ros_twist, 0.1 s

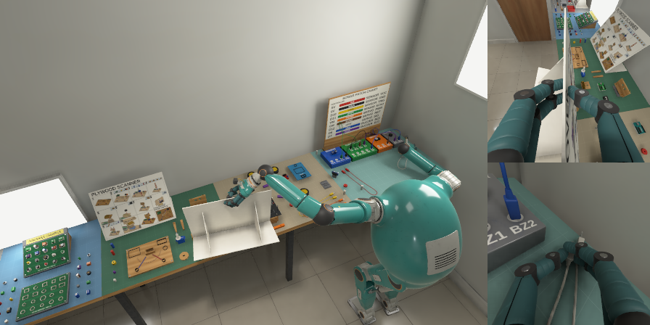R 592 -544 839, 45 -73 -51, -67 -66 34, 0, tips 0 -9 145, 12 0 145, -12 14 147. L 287 850 1216, 15 77 -62, 98 -18 2, 0, tips 0 5 145, 12 -11 145, -12 -6 145. Base. Camera -691 1020 2305, 73 -20 -66, -33 -94 -8

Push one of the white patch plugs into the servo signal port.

right_twist: {linear: {x: 0.000, y: 0.000, z: 0.005}, angular: {x: 0.00, y: 0.00, z: 0.00}}
right_gripper: {position: 0.000}
right_thumb: {thumb_x: 0.000, thumb_y: 0.051, thumb_z: -0.048}
right_index: {index_x: 0.000, index_y: -0.044, index_z: -0.033}
right_middle: {middle_x: 0.000, middle_y: -0.046, middle_z: -0.030}
left_twist: {linear: {x: 0.000, y: 0.000, z: 0.000}, angular: {x: 0.00, y: 0.00, z: 0.00}}
left_gripper: {position: 0.000}
left_thumb: {thumb_x: 0.000, thumb_y: 0.000, thumb_z: 0.000}
left_index: {index_x: 0.000, index_y: 0.000, index_z: 0.000}
left_middle: {middle_x: 0.000, middle_y: 0.000, middle_z: 0.000}
cmd_vel: {linear: {x: 0.000, y: 0.000}, angular: {z: 0.00}}
